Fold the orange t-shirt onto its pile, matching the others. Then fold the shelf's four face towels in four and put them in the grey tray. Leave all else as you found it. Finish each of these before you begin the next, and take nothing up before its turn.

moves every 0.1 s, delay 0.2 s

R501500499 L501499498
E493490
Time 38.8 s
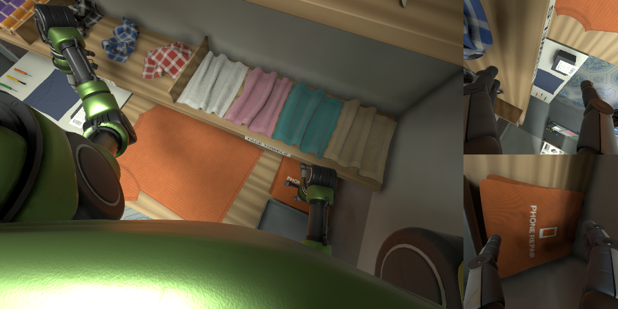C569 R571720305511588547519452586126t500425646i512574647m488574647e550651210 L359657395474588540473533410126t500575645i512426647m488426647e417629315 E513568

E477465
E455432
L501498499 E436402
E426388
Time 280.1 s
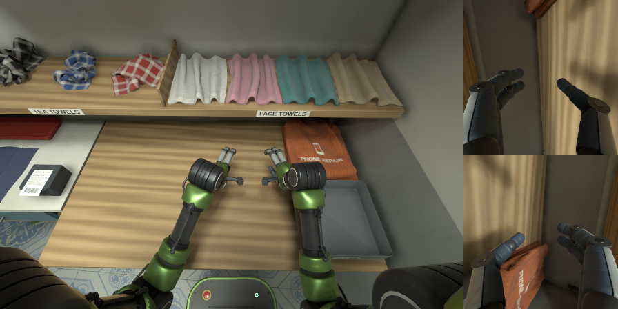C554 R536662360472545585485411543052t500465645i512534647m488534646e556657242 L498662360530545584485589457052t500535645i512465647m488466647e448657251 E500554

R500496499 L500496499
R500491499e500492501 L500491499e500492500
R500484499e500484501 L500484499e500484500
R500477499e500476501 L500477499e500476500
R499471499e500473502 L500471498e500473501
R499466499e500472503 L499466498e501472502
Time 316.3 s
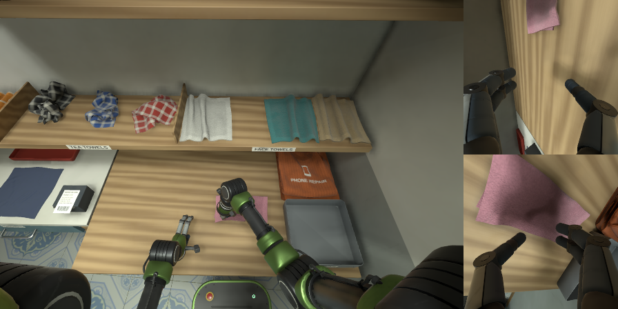C554 R503731339529594519582466546048t500467646i512532646m488532647e545655264 L453725317514560579490580441078t500549645i512453646m488453646e445648202 E500554

R474501511495521509500 L467482498502498500500
R476503511495520509500 L474485499
R479504510496518508500 L484490499
R486503506498513506500
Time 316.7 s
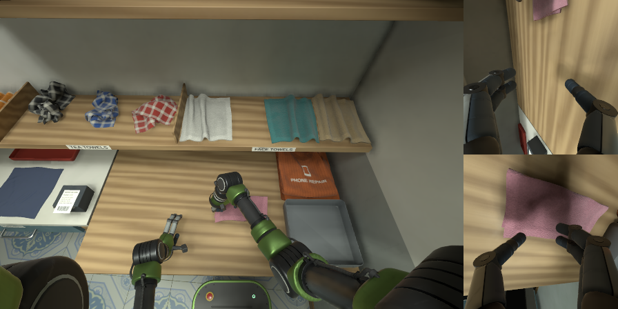C554 R495732343523597507593476527048t500467646i512532646m488532647e541652271 L442720316513559580491581442078t500549645i512453646m488453646e456647202 E500554

hold
R497500500500503502500
hold
hold
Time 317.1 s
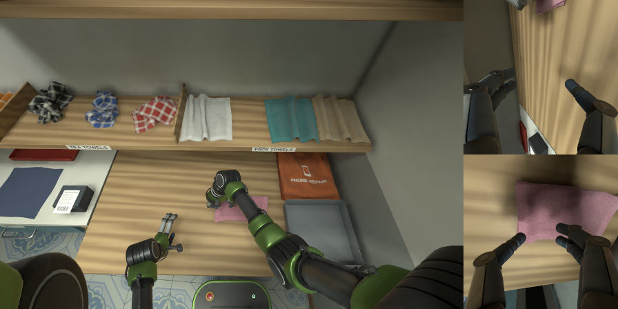C554 R491733344518598503597481517048t500467646i512532646m488532647e539651273 L441719316513558580491581442078t500549645i512453646m488453646e458647202 E500554

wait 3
L501499499
R501499499 L502499499
hold
hold
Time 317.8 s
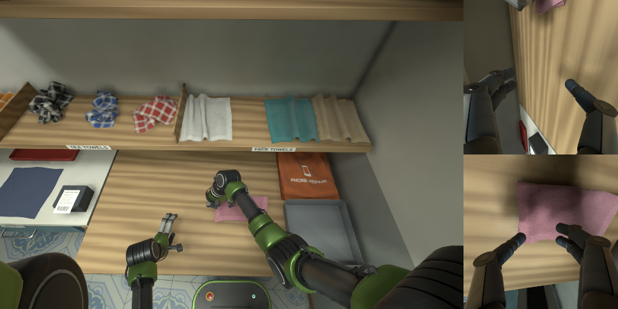C554 R491733344518598503597482517048t500467646i512532646m488532647e539651273 L441719316512558580491581442078t500549645i512453646m488453646e458647202 E500554

hold
R497504501500503501500
R494508503500506502500
R490515504500511504500
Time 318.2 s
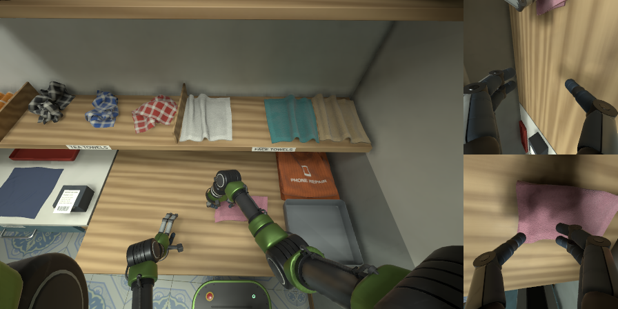C554 R491733345518598503597482516048t500467646i512532646m488532647e539651274 L441719316512558580491581442078t500549645i512453646m488453646e457647202 E500554

R488522505500513506500
R489527505500512505500
R491528504500509504500
R495526502
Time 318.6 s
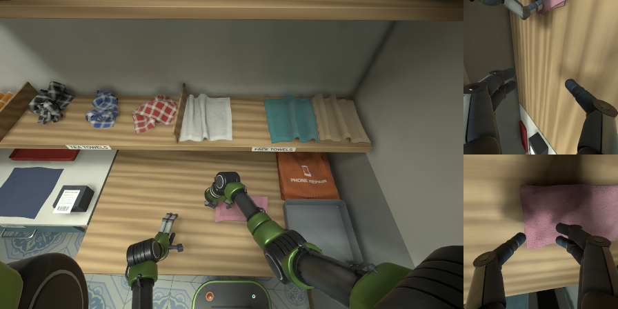C554 R487738346514599501599486506048t500467646i512532646m488532647e538650276 L441719316512558580491581442078t500549645i512453646m488453646e457647202 E500554

R497521501
R499513500500501501500
hold
hold
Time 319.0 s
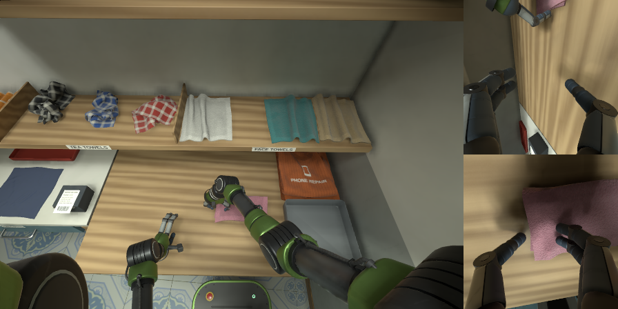C554 R485747347511599500599489500048t500467646i512532646m488532647e534647282 L441719316512558580491581442078t500549645i512453646m488453646e458647202 E500554

R501500499
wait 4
R500500499
R500501499
R500502499
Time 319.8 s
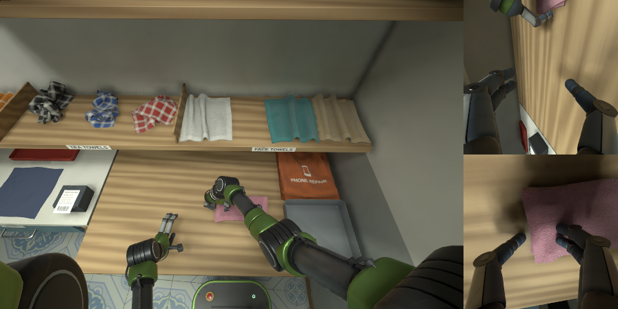C554 R485747347511599500599489499048t500467646i512532646m488532647e534646282 L441719316512558580491581442078t500549645i512453646m488453646e458647202 E500554

R501503499
R501503499
R501503499
R501504499
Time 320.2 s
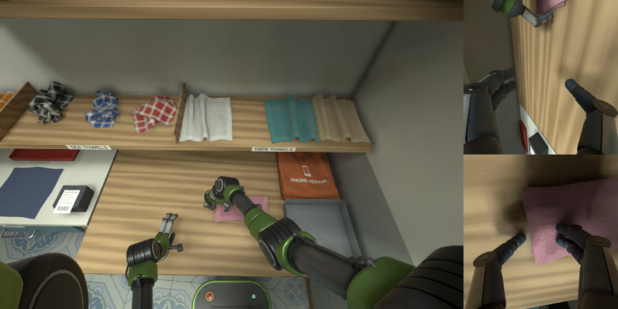C554 R485748347511599500599489500048t500467646i512532646m488532647e534646283 L441719316512558580491581442078t500549645i512453646m488453646e458647202 E500554

R501503499
Ri500499500
R502502499
hold
Rt500498500m500499499
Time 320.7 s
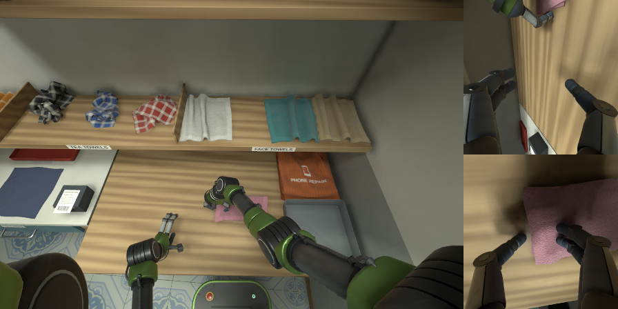C554 R485748348510599500599490500047t500468645i512532646m488532647e533646284 L441719317512558580491581442078t500549645i512453646m488453646e457647202 E500554

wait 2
R502502499501501501500
R502502499501501502500
R503502499501501503500t500498501
Ri500499501m500500501
R502502499
